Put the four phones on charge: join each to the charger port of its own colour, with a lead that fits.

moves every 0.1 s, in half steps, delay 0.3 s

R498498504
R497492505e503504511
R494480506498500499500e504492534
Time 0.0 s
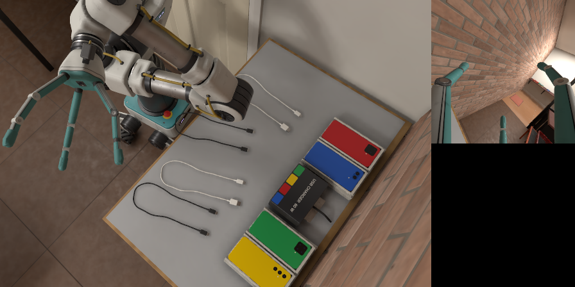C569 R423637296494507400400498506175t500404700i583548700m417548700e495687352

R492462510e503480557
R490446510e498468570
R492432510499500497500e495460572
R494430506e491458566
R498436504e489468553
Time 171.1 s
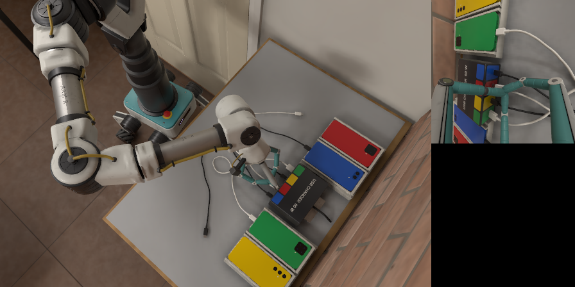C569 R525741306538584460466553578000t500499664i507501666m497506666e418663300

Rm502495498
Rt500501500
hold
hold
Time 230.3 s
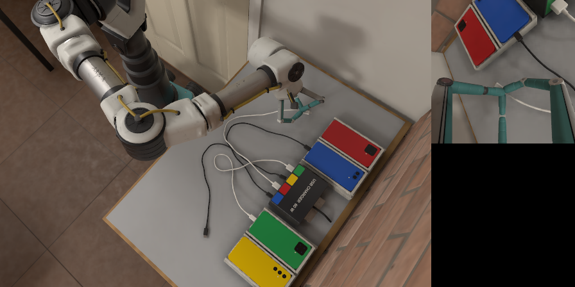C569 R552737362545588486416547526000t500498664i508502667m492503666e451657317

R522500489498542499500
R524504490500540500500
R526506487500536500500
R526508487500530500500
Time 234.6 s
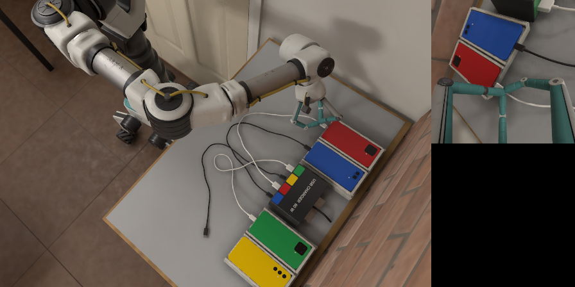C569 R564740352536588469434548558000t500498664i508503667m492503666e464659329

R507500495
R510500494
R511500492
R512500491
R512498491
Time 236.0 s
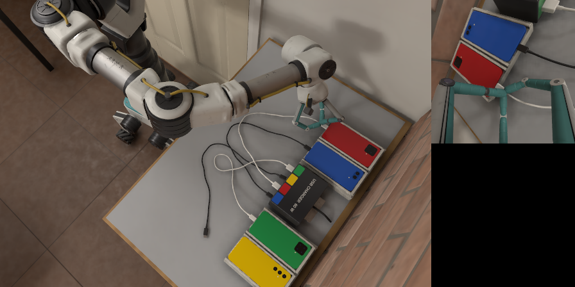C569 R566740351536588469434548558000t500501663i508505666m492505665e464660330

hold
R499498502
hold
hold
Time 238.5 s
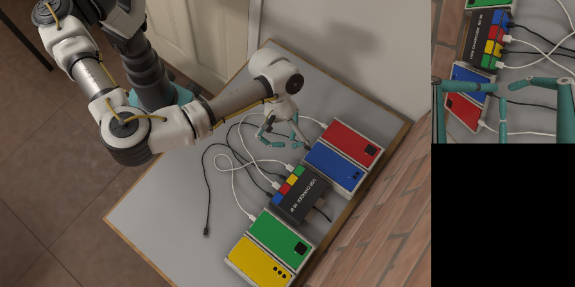C569 R539734333528588462449547572024t500482667i516509668m484509667e445653313

R402498417502540501500
R403498415501540503500
R403498415501538503500
R402496417499538502500
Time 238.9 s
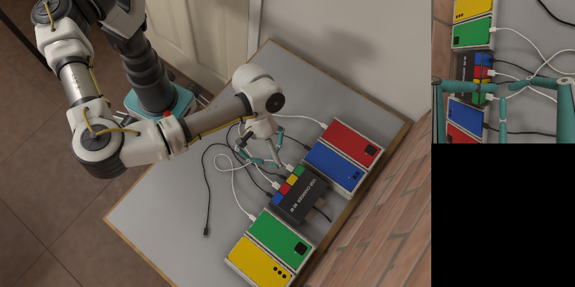C569 R521733317518588456468547582024t500482667i516509668m484509667e432652306

R403496420499536502500e418500476
R403496420499534502500e416498479
R404498418499530502500
R405498419500526500500
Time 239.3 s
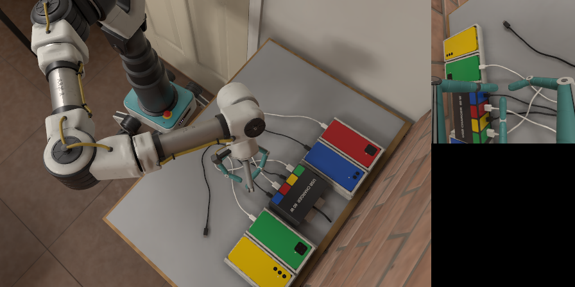C569 R504733302508589454487547588024t500482667i516509668m484509667e419653301

R413500425500520500500
R424502436500514500500
R440500451499508502500
R454500463
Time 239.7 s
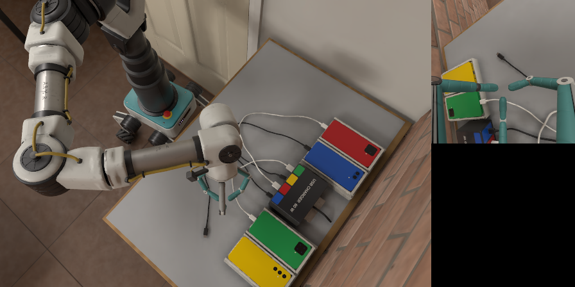C569 R488733289500589454501546589024t500482667i516509668m484509667e405653298

R471498477499502502500
hold
hold
hold
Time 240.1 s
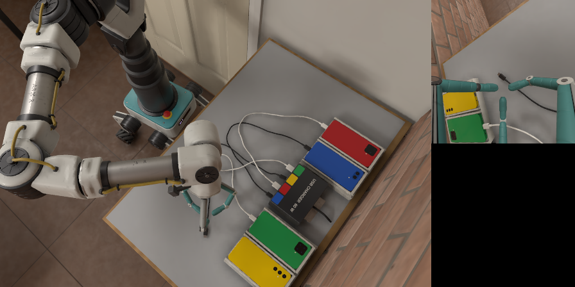C569 R478734280497589454505546588024t500482667i516509668m484509667e394654297

hold
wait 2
R501510498500502500500
R499522493498504499500
R498536487498508499500
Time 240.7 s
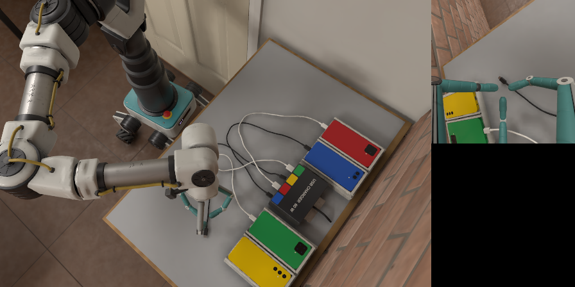C569 R477734279497589454506546588024t500482667i516509668m484509667e392655297

R499540486498508499500
R499542486500508500500
R498538487e507510499
R498532492
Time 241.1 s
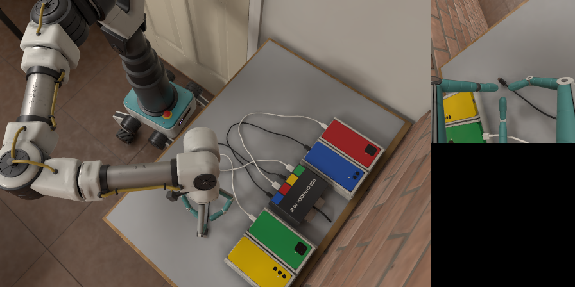C569 R477737278496588453507547588024t500482667i516509668m484509667e393656297

R497524496
R498512499498500499500
R499506502
hold
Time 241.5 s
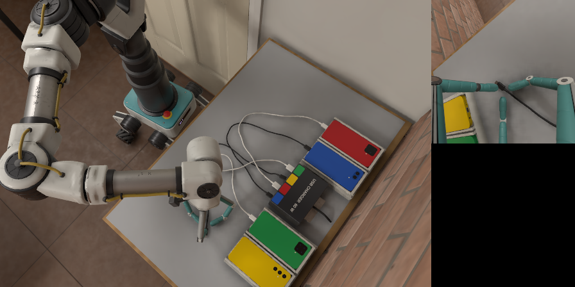C569 R476745275494588454510547588024t500482667i516509668m484509667e395658297

hold
R499500502t500503500i498500500m502499500
R499502502t500505500i496499500m504498500
Rt500505500
Rt500505500i496499501m504498501
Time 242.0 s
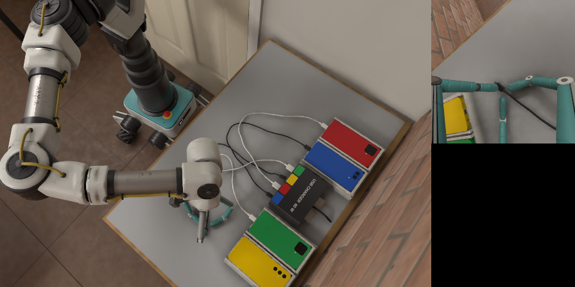C569 R476746275495588453511547588024t500482667i516508667m484509667e395658297

Rt500505500i496499501m504499501
Rt500505500i496499501m504499501
R499504502t500505500i496499501m504498500
R499506502t500505501i496498501m504498501
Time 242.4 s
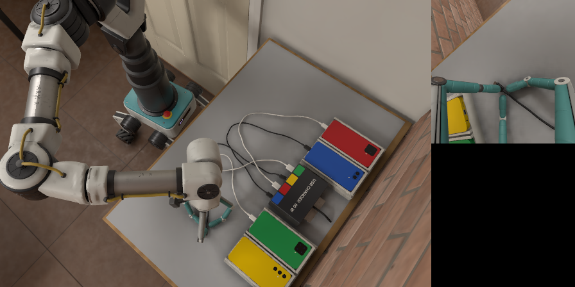C569 R476746275495588453511547588013t500488667i512506666m488506667e395658297

R499510502t500504500i496498501m504498501
R499514502t500502499i498499499m502499499
Rt500505496i494497496m506497495
Rt500508494i490496493m510495493
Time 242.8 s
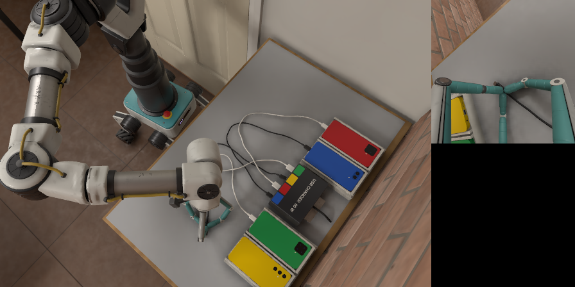C569 R476746275495588453511547587004t500493668i508504667m492504668e395658297

Rt500509495i489496494
hold
hold
R498504499
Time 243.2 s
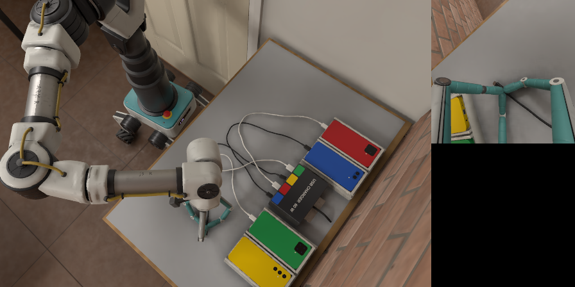C569 R476747275495588453511547588002t500495665i508502666m492502667e395659297

R498498499
R498492499
R498486499
R500476500m511496494
R502466501
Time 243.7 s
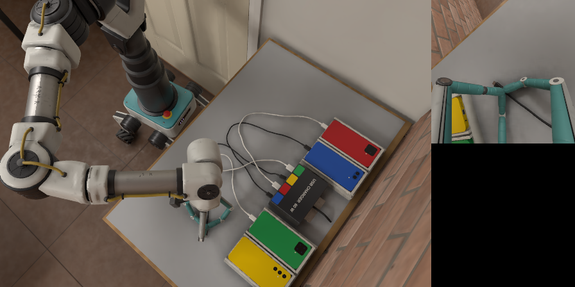C569 R476747275495589454511547588000t500497664i508502666m492502666e395659297

R504460502
R506462501
R504472500
hold
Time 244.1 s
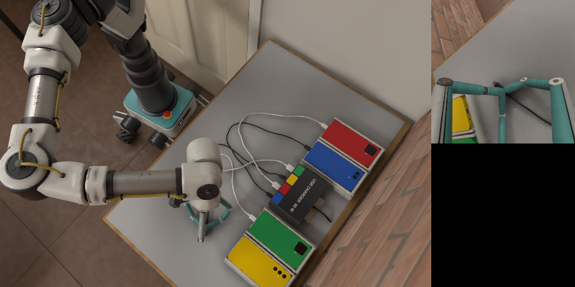C569 R476744274495588453511547588000t500498664i508502666m492502667e394658297

hold
hold
hold
hold
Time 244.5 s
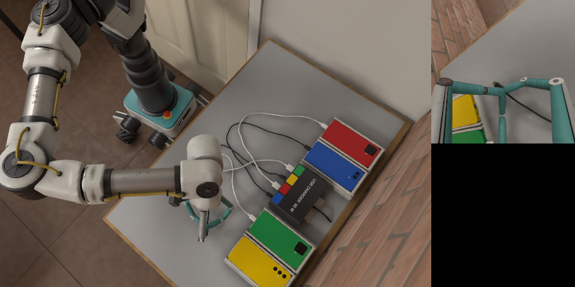C569 R477740274495588453511547588000t500498664i508502666m492502667e394657297

hold
R504492500500486500500
R511488497500470500500
R514486496500458500500
R512488495500454500500
R511490497498452499500e456496501
R511490497498452499500
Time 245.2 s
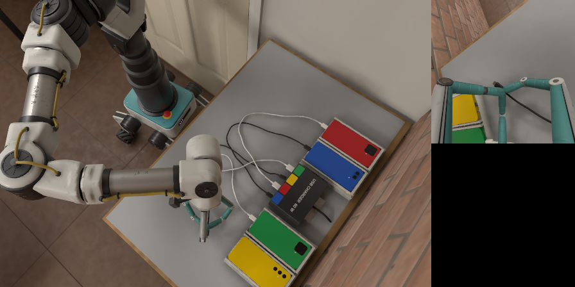C569 R478739274498588453505547588000t500498664i508502666m492502667e393656297

R513492498498452499500
R513492498500454500500
R511496497500454500500
R511496497500454500500
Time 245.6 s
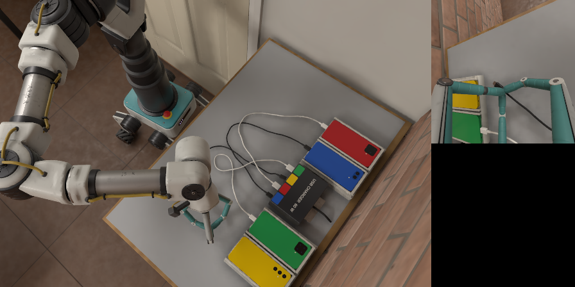C569 R481738273510588454482548586000t500498664i508502666m492502667e387656297

R511498497500454500500
R513500498498454499500
R514500496498454499500
R514500496499454497500
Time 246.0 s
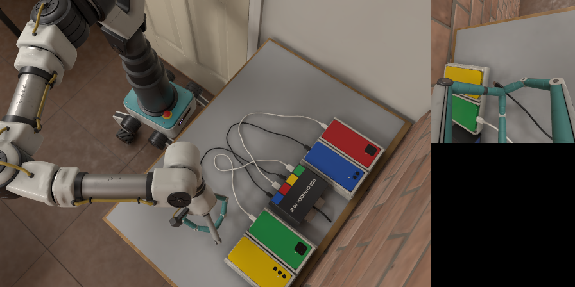C569 R484737272522588458460547578000t500498664i508502666m492502667e381656297

R515502494501456498500
R515504492501460498500
R512504495500472500500
hold
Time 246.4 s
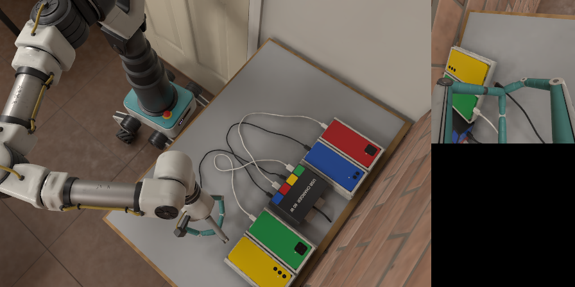C569 R487737272532588464441548565000t500498664i508502666m492502667e376658298

hold
hold
hold
hold
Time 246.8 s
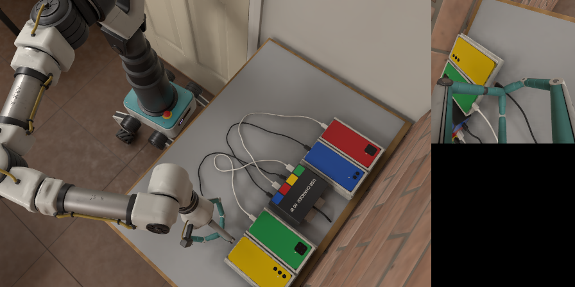C569 R489738271538588471431548554000t500498664i508502666m492502667e374659298

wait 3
R506500497500502500500
R514504492500504500500
R520506488499506502500
R521506486
R517504489
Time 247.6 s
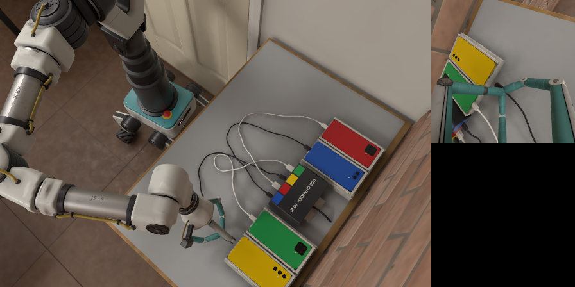C569 R490739270538588471431548554000t500498664i508502666m492502667e374659298

R511500492498502499500
R506498497
hold
hold
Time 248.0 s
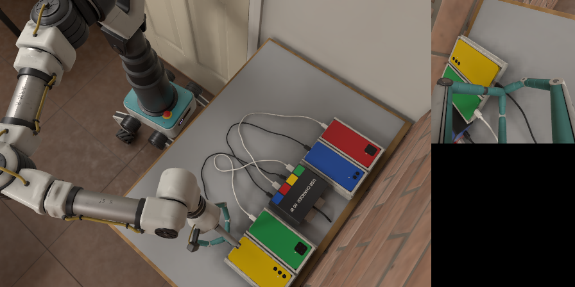C569 R493740268537588470431547555000t500498664i508502666m492502667e379659297

hold
hold
hold
hold
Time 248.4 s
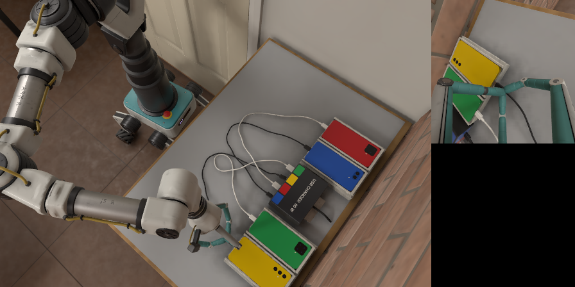C569 R494740267537588469432548555000t500498664i508503666m492503667e379659297

hold
hold
R502496501
hold
R503496499e507494499
R505496498
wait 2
Rm511495494
hold
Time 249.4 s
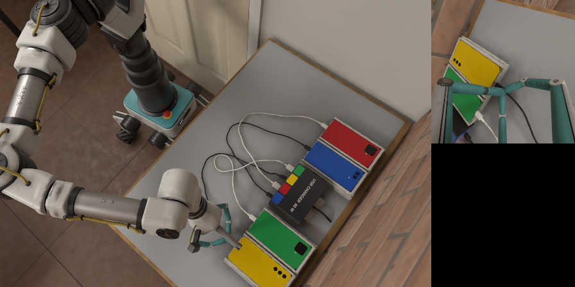C569 R494740267537588469432548555000t500498664i508503666m492503667e380658297

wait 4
Rt500499501i495498498m506498498
R505496498t500497502i498500499m503500499
R506496497
R506496497t500501500i495498498m505497498
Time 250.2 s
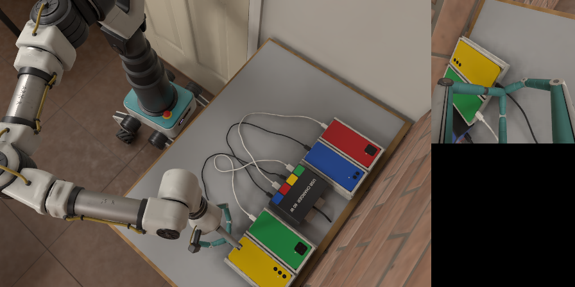C569 R494740267537588469432548555000t500498664i508503666m492503667e380658297

R506496497t500507496i489493494m511493493
Rt500511492i483490489m517489488
Rm517489489
Rt500506495m517490490
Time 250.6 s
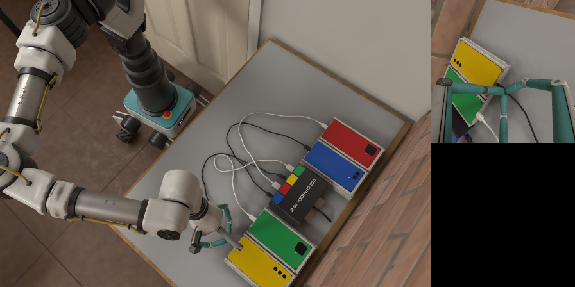C569 R494740266537588469432548555003t500496666i508505667m492506667e380658297

hold
hold
hold
hold
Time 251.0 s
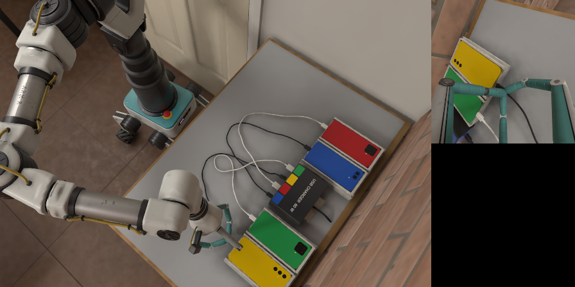C569 R494740266537588469432548555000t500501663i508504666m492505666e381658297

R508496498t500508494i481489488m520489487
Rt500509493i480489487m521488486
R509498496
R512498495
R513498493
R514498492
R515498490m521488487
R515498490
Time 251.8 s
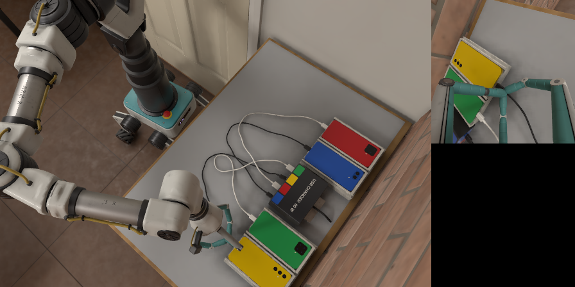C569 R495740266537588469432548555000t500501662i508504665m492505665e381658297

R514498492
hold
R513496493
hold
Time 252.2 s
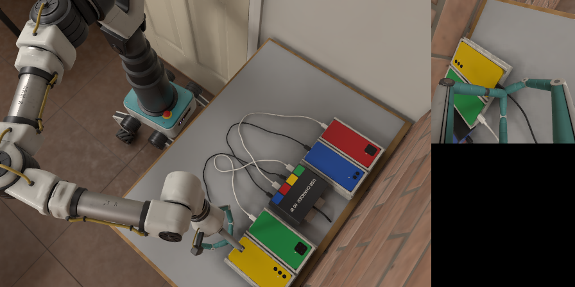C569 R495740266537588469432548555001t500502661i508505665m492505665e382658297

R506496497
R502496501
R498496504
R496496507
hold
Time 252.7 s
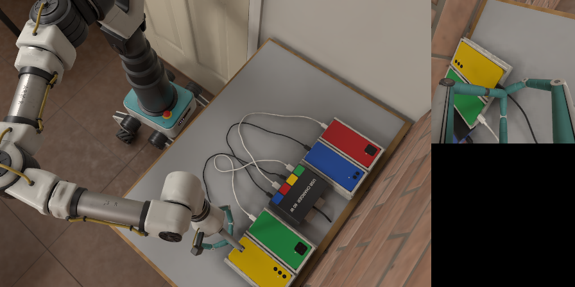C569 R495740266537588469432548555001t500502662i508505665m492505665e382658297

hold
hold
hold
hold
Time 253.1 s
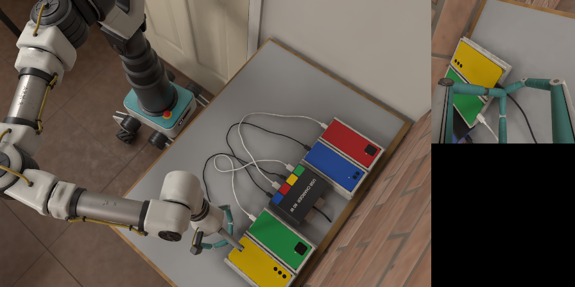C569 R495740266537588469432548555000t500500662i508503665m492503666e381658297

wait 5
R498496504
hold
hold
Rt500507495i482492489m518491489
R497496505t500498500i492497495m508497495
R496494507t500486504i503504500m497504500
R493492508t500483505i508507502m492507502
R492482511i509508502m491508502
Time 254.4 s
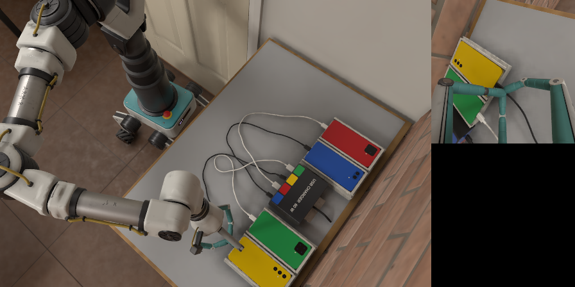C569 R495740266537588469432548555000t500500662i508502666m492503666e381658297

R490470515i506504502m494504502
R490450522m498501500
R490434531
R495422552i499500500m500499500
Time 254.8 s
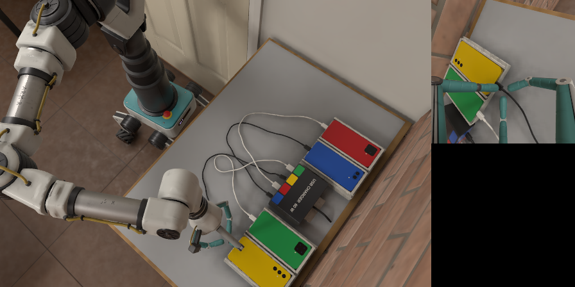C569 R494739267537588469432548555023t500482667i516509667m484509667e380658297

R500418575502500501500
R505422596
R509426609e516472500
R510436615
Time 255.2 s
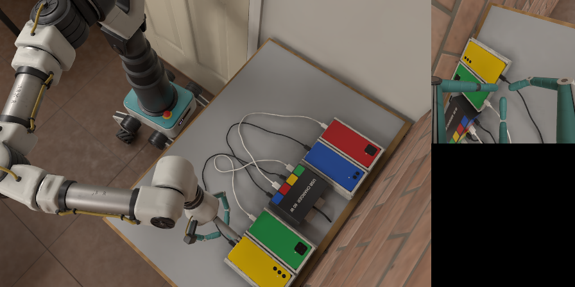C569 R493729272537588469432548555024t500482667i516510668m484509668e377656298

R511442618501502503500
R509458609
R509470601
R506484581
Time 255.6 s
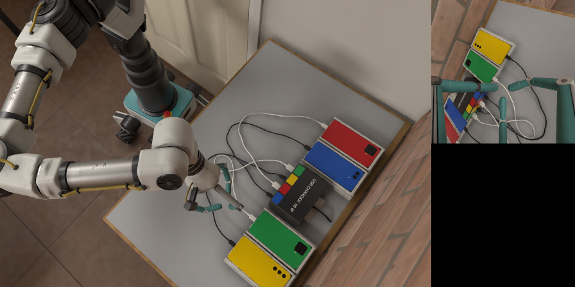C569 R494718289537588470432548556024t500482668i516510668m484509668e379652298

R505492562
R503496540
hold
hold
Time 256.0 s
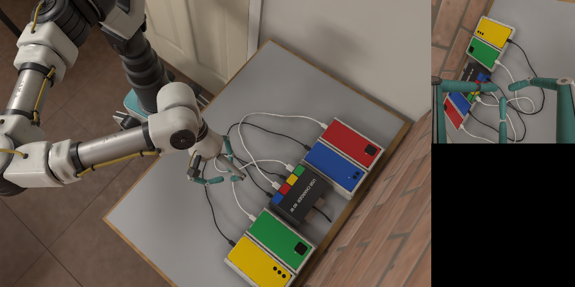C569 R495713305536588469432547556024t500482668i516510668m484509668e385649297

hold
hold
hold
hold
hold
